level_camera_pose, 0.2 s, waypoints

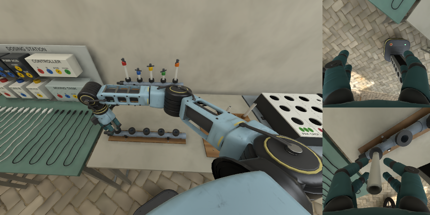R -249 474 303, -1 100 0, 85 1 -53, 30, tips 19 -23 131, 19 23 131, -19 23 131, -19 -23 131. L -461 321 -24, 0 100 0, 87 0 49, 112, tips 19 66 131, 19 -66 131, -19 -66 131, -19 66 131. Base. Head -29 47. Camera 1388, 0 73 68, 100 0 0
R438619326499600500585501447030t500500500i500500500m500500500r500500500 L385580244500600500587500549112t500500500i500500500m500500500r500500500 B500500500 E500500

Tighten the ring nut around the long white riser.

R438618326494599491585500447048t500491500i500509500m500509500r500491500
